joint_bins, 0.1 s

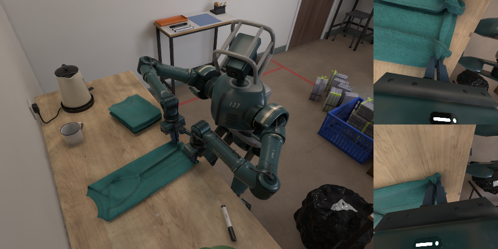R joints 113 36 -101 119 -71 74 -10, 359 -69 903, 0 17 -99, -100 0 0, 7. L joints 88 36 -73 120 97 -94 -5, 363 73 902, 1 -17 -98, -100 -1 0, 7. Torso joints 261. Base. Camera 832 625 1767, -46 -58 -67, -79 62 0

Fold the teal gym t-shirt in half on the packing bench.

129 129 132 129 131 132 129 10 132 128 129 128 132 127 128 5 127 128 128 128
